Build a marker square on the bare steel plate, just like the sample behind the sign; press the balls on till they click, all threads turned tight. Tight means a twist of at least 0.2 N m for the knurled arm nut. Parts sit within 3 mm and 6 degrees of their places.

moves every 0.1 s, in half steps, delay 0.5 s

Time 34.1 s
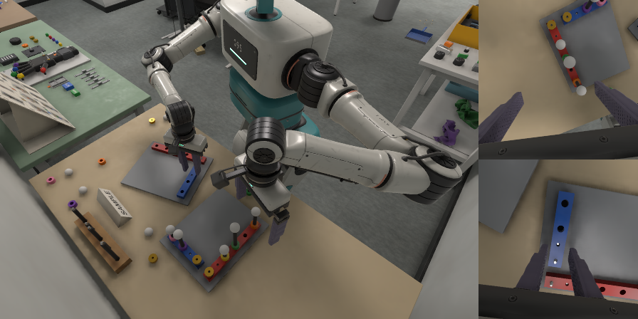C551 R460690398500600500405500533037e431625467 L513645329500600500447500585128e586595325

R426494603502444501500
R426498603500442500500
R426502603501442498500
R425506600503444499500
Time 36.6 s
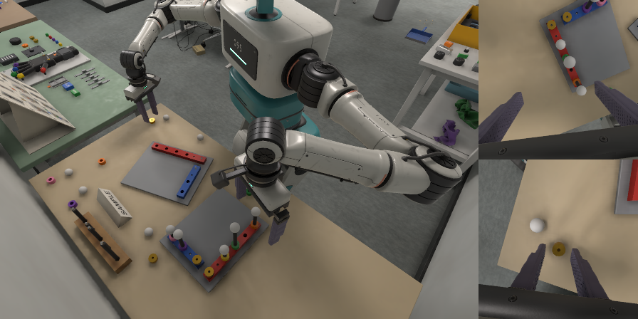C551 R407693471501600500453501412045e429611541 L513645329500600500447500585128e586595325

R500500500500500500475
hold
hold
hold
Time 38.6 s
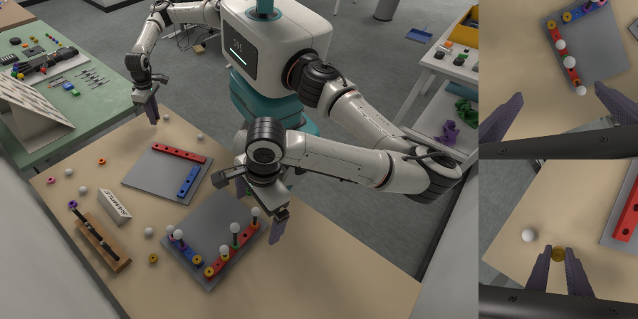C551 R416688459500600500486500401023e426612535 L513645329500600500447500585128e586595325

R569490417500424500500
R568494416498424499500
R567496418498424499500
R567500418498426499500
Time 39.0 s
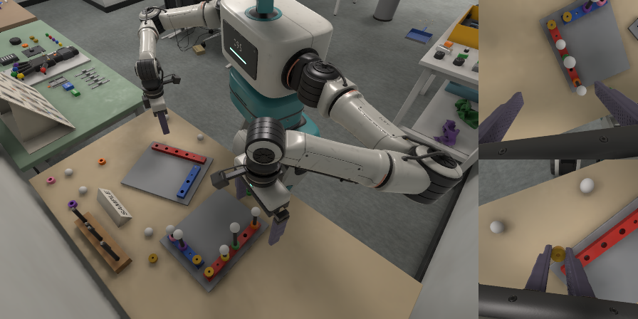C551 R431683441500600500543500410023e420612517 L513645329500600500447500585128e586595325

R563504421500428500500
R555510430500438500500
R544516445498450499500
R528520466498468499500
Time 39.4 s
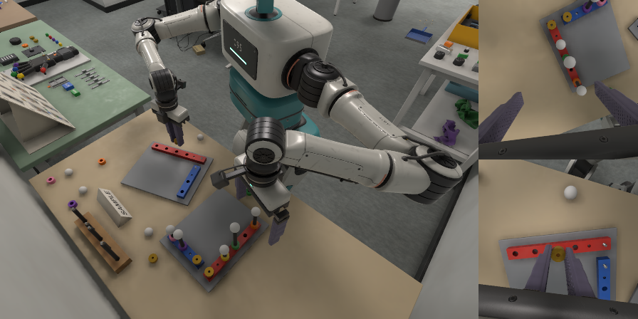C551 R447681422500600501586500449023e418612495 L513645329500600500447500585128e586595325

R514518482498484499500
R505510493
hold
hold
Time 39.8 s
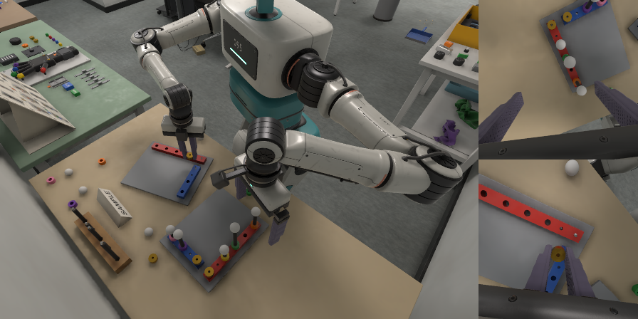C551 R460683406500600501600500498023e423612473 L513645329500600500447500585128e586595325

hold
R500506500
R500512500
R500514500
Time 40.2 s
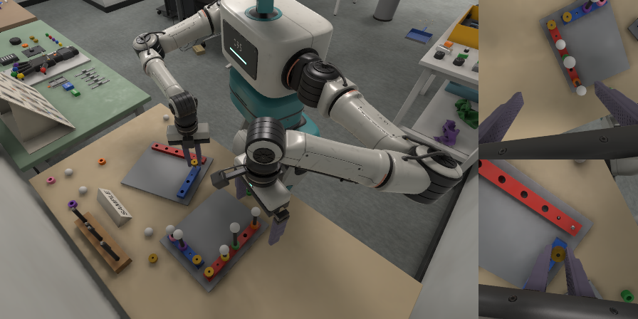C551 R463686403500600500600500510023e426613468 L513645329500600500447500585128e586595325

R501512498
R501510498
R501508498
R500510500
R500512500
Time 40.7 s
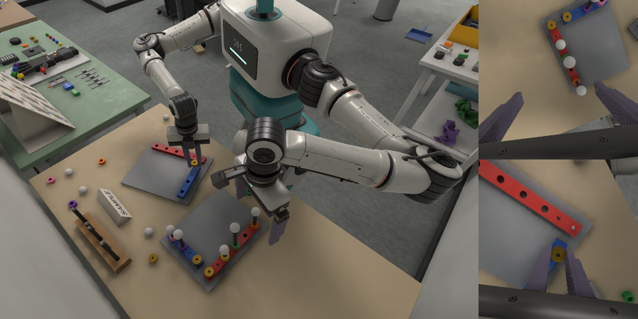C551 R463687403500600501600500509023e426614468 L513645329500600500447500585128e586595326

hold
hold
hold
R500504500500544500500
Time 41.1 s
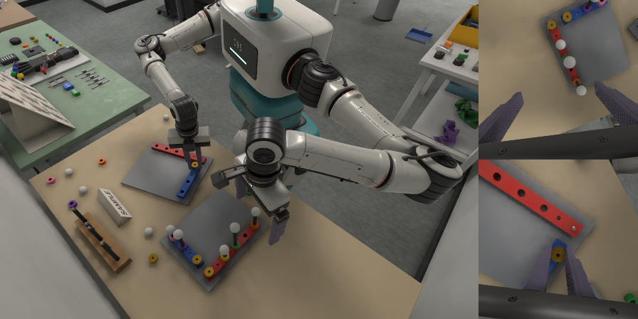C551 R463690402500600500600500509023e427615468 L513645329500600500447500585128e586595326

R500502500500588500500
R500502500500604500500
R500502500500606500500
R500502500500606500500
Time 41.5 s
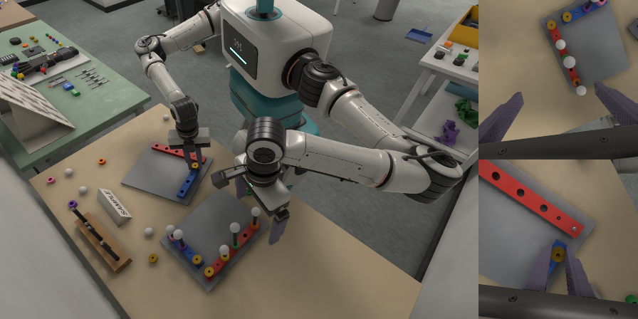C551 R463691402500600500600500509023e427616468 L513645329500600500447500585128e586595326

R500502500500606500500
R500502500500606500500e508528506
R500502500500606500500
R500502500500606500500
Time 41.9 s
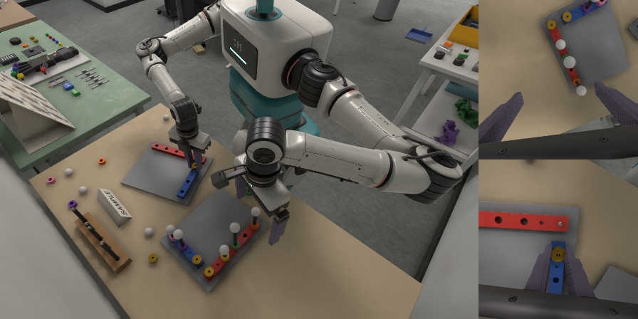C551 R463691402500600500591500458023e427618468 L513645329500600500447500585128e586595326

R500502500500604500500
R500502500500604500500
R500502500500604500500e514532504
R500502500500604500500
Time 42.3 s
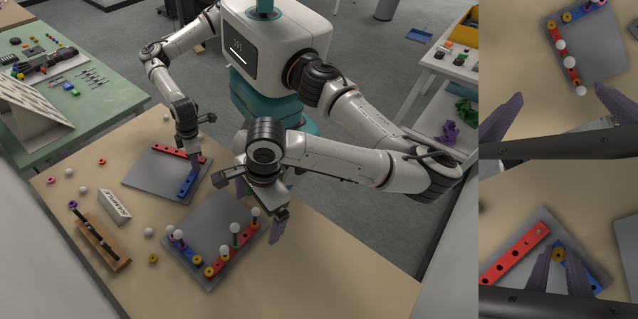C551 R463691402500600500524500403023e428623469 L513645329500600500447500585128e586595326

R500502500500604500500
R500502500500604500500
R500502500500606500500e506512501
R500502500500606500500
